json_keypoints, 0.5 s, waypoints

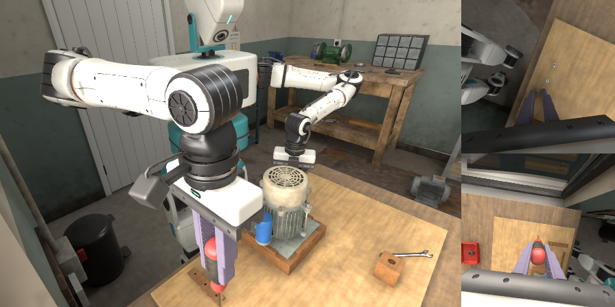R 580 -302 260, 0 0 -100, -98 -17 0, 28. L 326 148 32, 0 0 -100, 76 65 0, 19. Base. Camera 806 -425 597, -72 49 -49, 57 82 -2
{"right": {"points": [580.4, -301.9, 379.8, 604.2, -297.5, 259.8, 556.5, -305.9, 259.8]}, "left": {"points": [326.5, 147.8, 152.4, 340.8, 160.8, 32.4, 311.4, 135.8, 32.4]}, "base": [0.0, 0.0, 0.000]}

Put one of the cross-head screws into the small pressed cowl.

{"right": {"points": [580.2, -302.0, 380.8, 589.9, -300.1, 260.8, 569.9, -303.6, 260.8]}, "left": {"points": [326.0, 148.3, 156.4, 333.7, 154.8, 36.4, 318.5, 141.8, 36.4]}}
